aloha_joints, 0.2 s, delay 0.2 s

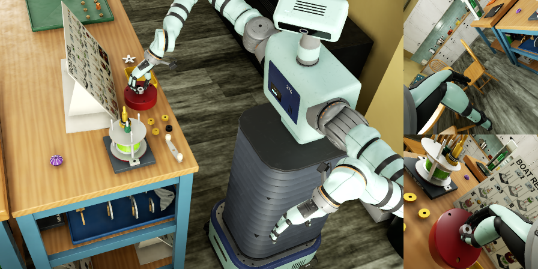R joints 87 98 -90 125 73 -52 74, 478 -330 89, 0 0 -100, 100 7 0, 15, tips 13 26 104, 20 55 106, 5 53 104. L joints -27 84 65 123 121 -99 53, 356 448 249, 0 0 -100, -100 0 0, 81, tips 13 10 103, 18 -89 104, 3 -90 105. Torso joints 214. Base. Camera 854 865 1188, -33 -60 -73, -91 40 8
[-0.467, 1.458, 1.135, 2.142, 2.115, -1.731, 0.920, 1.00, 0.013, 0.010, 0.103, 0.018, -0.089, 0.104, 0.003, -0.090, 0.105, 1.511, 1.708, -1.577, 2.182, 1.269, -0.901, 1.291, 0.19, 0.013, 0.026, 0.104, 0.020, 0.055, 0.106, 0.005, 0.053, 0.104, 0.214, 0.000, 0.000, 0.000]

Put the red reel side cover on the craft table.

[-0.468, 1.456, 1.133, 2.144, 2.112, -1.729, 0.919, 1.00, 0.013, 0.010, 0.103, 0.018, -0.089, 0.104, 0.003, -0.090, 0.105, 1.464, 1.662, -1.659, 2.160, 1.083, -0.822, 1.385, 0.00, 0.015, 0.044, 0.097, 0.018, 0.043, 0.102, 0.005, 0.046, 0.101, 0.215, 0.000, 0.000, 0.000]
